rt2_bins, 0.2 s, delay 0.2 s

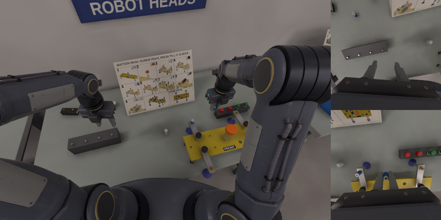R 489 -220 1017, 0 0 -100, 30 -96 0, 14. L 358 250 1066, 0 0 -100, 0 -100 0, 50. Base. Head 1 54. Camera 46 2 1596, 59 2 -81, 3 -100 0

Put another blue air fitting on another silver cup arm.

0 135 88 122 128 128 128 255 128 128 128 128 128 128 140 128 128 128 128 128
